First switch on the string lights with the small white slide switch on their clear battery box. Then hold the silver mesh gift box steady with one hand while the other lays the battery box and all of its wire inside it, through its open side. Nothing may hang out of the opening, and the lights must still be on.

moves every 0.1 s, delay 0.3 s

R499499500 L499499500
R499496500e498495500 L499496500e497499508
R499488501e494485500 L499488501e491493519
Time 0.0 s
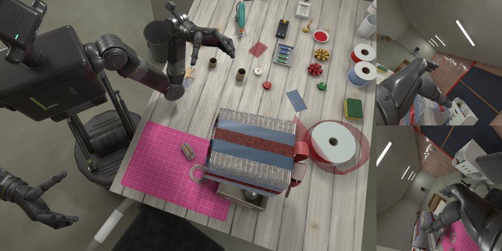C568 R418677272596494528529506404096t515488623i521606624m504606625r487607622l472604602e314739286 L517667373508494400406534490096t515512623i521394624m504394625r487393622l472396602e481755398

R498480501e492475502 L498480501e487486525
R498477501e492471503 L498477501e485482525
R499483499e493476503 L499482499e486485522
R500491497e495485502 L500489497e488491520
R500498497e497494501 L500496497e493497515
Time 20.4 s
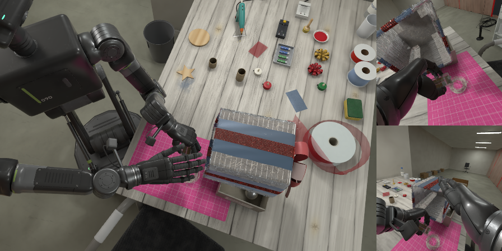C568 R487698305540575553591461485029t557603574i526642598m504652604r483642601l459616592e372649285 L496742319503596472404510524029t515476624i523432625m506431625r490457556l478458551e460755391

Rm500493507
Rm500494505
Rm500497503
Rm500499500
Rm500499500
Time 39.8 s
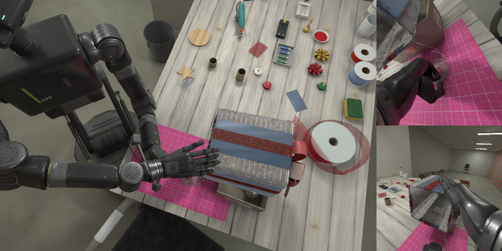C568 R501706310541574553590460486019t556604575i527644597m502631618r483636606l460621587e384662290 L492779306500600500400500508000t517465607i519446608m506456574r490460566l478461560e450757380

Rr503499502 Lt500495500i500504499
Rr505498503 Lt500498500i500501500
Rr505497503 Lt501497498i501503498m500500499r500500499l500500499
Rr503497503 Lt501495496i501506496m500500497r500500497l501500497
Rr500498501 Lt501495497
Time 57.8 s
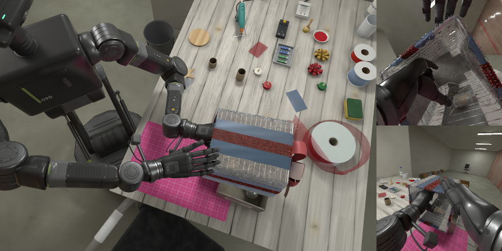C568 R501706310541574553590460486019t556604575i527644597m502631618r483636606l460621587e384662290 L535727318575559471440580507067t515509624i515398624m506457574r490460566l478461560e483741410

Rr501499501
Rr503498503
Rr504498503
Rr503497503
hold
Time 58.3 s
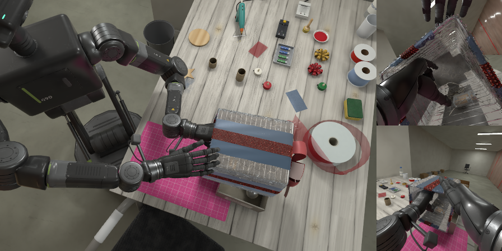C568 R501706310541574553590460486019t556604575i527644597m502631618r483637605l460621587e384662290 L535727318575559471440580507067t515509624i515398624m506457574r490460566l478461560e483741410

Rr498499500
Rr496501498 L495499501
Rr494502497 L481499503500500502500
Rr493502497 L468500505500500503500e492507501
Rr495502499 L462500506501500504500e490508500
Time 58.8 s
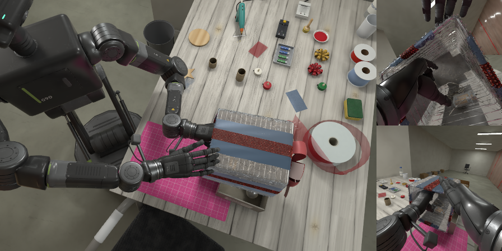C568 R501706310541574553590460486019t556604575i527644597m502631618r486635607l460621587e384662290 L535727318575559471440580507067t515509624i515398624m506457574r490460566l478461560e483741410

Rr499497503 L461500507501500504500e488509499
Rr504498503 L461502507500500504500e484511498
Rr507496504 L461507506501500504500e482512498
Rr507496504 L461511506501500505500e480513498
Rr506495504 L461513506500499505500e479512499
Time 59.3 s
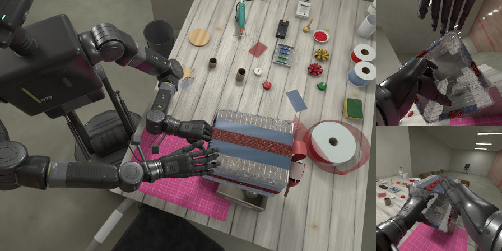C568 R501706310541574553590460486019t556604575i527644597m502631618r480638604l460621587e384662290 L518727321572563471435576507067t515509624i515398624m506457574r490460566l478461560e479744410

L460514507501499505500
Rr499499500 L465512506501500504500
Rr494502498 L480507503
Rr493503497
Rr493504496 L499500499
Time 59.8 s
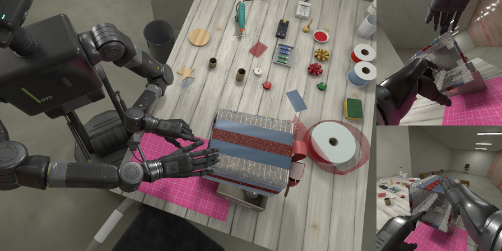C568 R501706310541574553590460486019t556604575i527644597m502631618r489634608l460621587e384662290 L497734325566570472429570508067t515509624i515398624m506457574r490460566l478461560e468751409

Rr494503496
Rr497502498
Rr502499502
Rr504498503
Rr504497503
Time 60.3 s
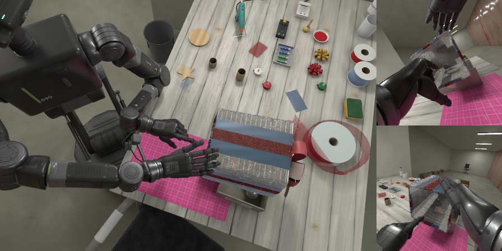C568 R501706310541574553590460486019t556604575i527644597m502631618r479639603l460621587e384662290 L494735325565570472429570508067t515509624i515398624m506457574r490460566l478461560e465752410

hold
hold
Rr501499501
Rr501498502
R499501500r501498502
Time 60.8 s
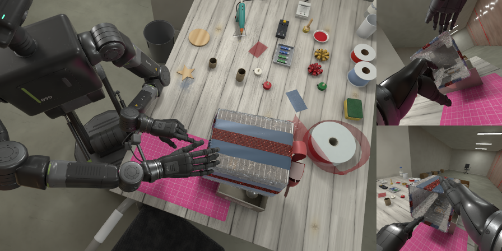C568 R501706310541574553590460486019t556604575i527644597m502631618r483637606l460621587e384662290 L494735325565570472429570508067t515509624i515398624m506457574r490460566l478461560e465752410

R499487500r501498502
R498470500r500498501
R488465497r499500500
R475475494r499502499
R466485490r499502499
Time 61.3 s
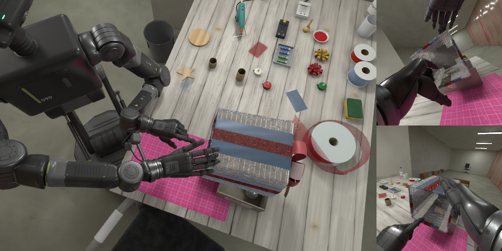C568 R501701310541574553591461485016t556604575i527644597m499625621r485634608l460621587e384657291 L494735325565570472429570508067t515509624i515398624m506457574r490460566l478461560e465752410

R462490489
R461492489r500501499
R461493490r500500499e466484488
R473495494
R488498497
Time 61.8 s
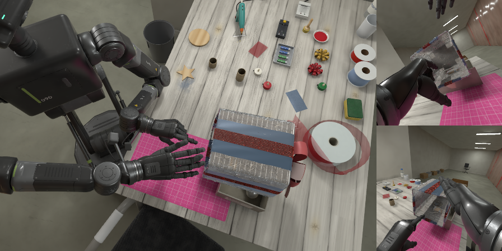C568 R487693306541575553591461485015t556604575i527644597m499624622r484636607l460621587e372649285 L494735325565570472429570508067t515509624i515398624m506457574r490460566l478461560e465752410

R498499500
hold
hold
hold
hold
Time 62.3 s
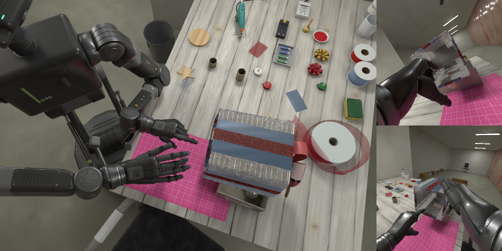C568 R478692304540575553591461485015t556604575i527644597m499624622r484636606l460621587e362645282 L494735325565570472429570508067t515509624i515398624m506457574r490460566l478461560e465752410

hold
hold
hold
hold
hold
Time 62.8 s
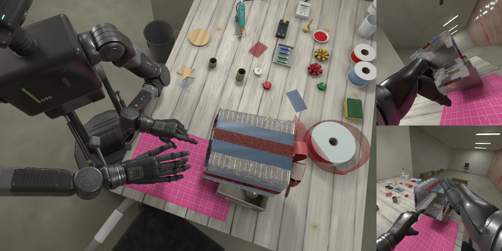C568 R478692304540575553591461485015t556604575i527644597m499624622r484636606l460621587e362644282 L494735325565570472429570508067t515509624i515398624m506457574r490460566l478461560e465752410

hold
hold
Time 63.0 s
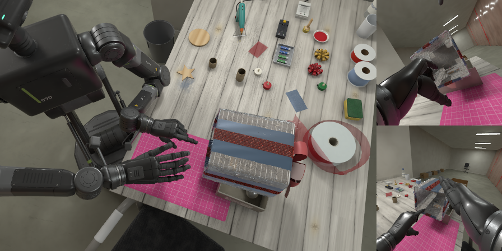C568 R478692304540575553591461485015t556604575i527644597m499624622r484636606l460621587e363644282 L494735325565570472429570508067t515509624i515398624m506457574r490460566l478461560e465752410

hold
hold
hold
hold
hold
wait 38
done
